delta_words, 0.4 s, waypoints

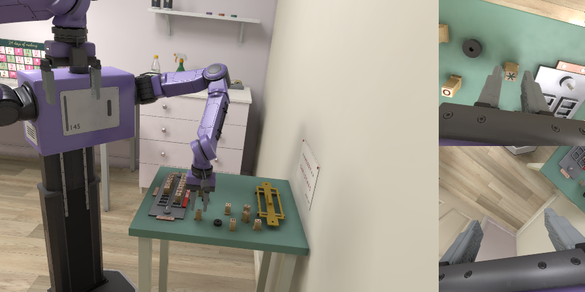R -322 213 758, 0 100 0, 70 0 71, 94. L -10 611 950, 0 100 0, -100 0 2, 31. Base. Camera 666, 4 38 93, 100 -10 0

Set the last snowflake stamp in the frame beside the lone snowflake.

R right 0 L down 25 B500500500
